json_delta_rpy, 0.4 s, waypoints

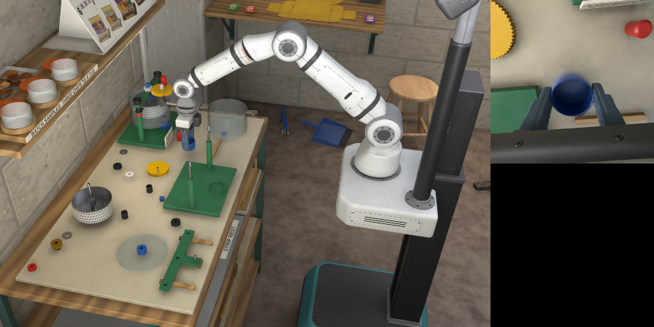R 698 23 72, 1 -1 -100, -1 -100 1, 47. Base. Camera 189 1536 1166, 16 -79 -60, -98 -21 1

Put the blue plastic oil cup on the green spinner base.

{"arm": {"position": {"x": -53.4, "y": 125.6, "z": 61.5}, "rotation": {"roll": 0.5, "pitch": 0.0, "yaw": 0.0}, "grip": 0.37}}
